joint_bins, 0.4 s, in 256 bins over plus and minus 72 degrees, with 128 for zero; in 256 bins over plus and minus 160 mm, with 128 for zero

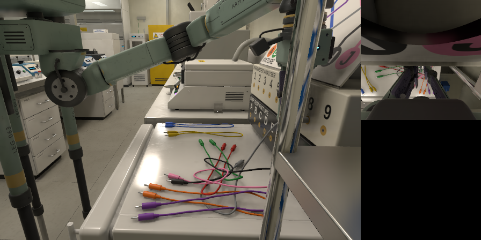R joints -17 109 79 67 -101 -106 -58, 801 -190 182, 6 1 -100, 9 -100 0, 12. Torso joints 618. Base. Camera 638 -609 309, -12 94 -33, 99 13 0

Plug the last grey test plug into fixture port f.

128 128 128 129 128 128 127 44 128 128 128 128
